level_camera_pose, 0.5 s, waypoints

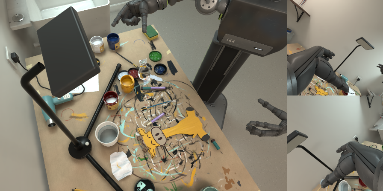R -25 413 469, -31 30 -90, -92 13 36, 61, tips 13 -11 103, 13 89 104, 5 36 64, -9 33 57, -18 32 52. L 358 521 247, -83 9 56, 56 11 82, 81, tips 13 10 103, 18 -89 104, 3 -89 105, -11 -90 102, -24 -88 86. Camera 917, 4 87 49, 100 -4 0
R494603367469530410408513536061t500500500i500500500m500500500r500500500l500500500 L589630312417509556556511582081t500500500i500500500m500500500r500500500l500500500

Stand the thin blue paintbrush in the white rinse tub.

R501622358490535407418550528061m500500499r500501498l500500499 L590630312417509556556511582081
